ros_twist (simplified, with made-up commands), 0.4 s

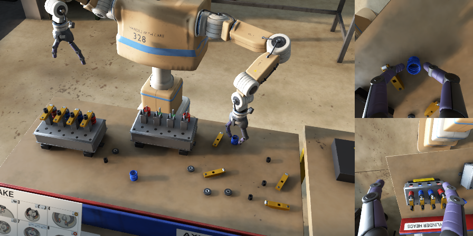R 324 -305 299, 0 0 -100, 0 100 0, 126, tips 0 -74 146, 0 74 147. L 283 468 34, 0 0 -100, 47 88 0, 41, tips 0 29 146, 0 -28 146. Base. Camera 1366 585 1142, -69 -25 -68, -35 94 1

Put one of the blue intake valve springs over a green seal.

right_twist: {linear: {x: 0.000, y: 0.000, z: 0.000}, angular: {x: 0.00, y: 0.00, z: 0.00}}
right_gripper: {position: 0.126}
right_thumb: {thumb_x: 0.000, thumb_y: 0.000, thumb_z: 0.000}
right_index: {index_x: 0.000, index_y: 0.000, index_z: 0.000}
left_twist: {linear: {x: 0.000, y: 0.000, z: 0.000}, angular: {x: 0.00, y: 0.00, z: 0.00}}
left_gripper: {position: 0.026}
left_thumb: {thumb_x: 0.000, thumb_y: -0.016, thumb_z: 0.000}
left_index: {index_x: 0.000, index_y: 0.010, index_z: 0.000}
cmd_vel: {linear: {x: 0.000, y: 0.000}, angular: {z: 0.000}}
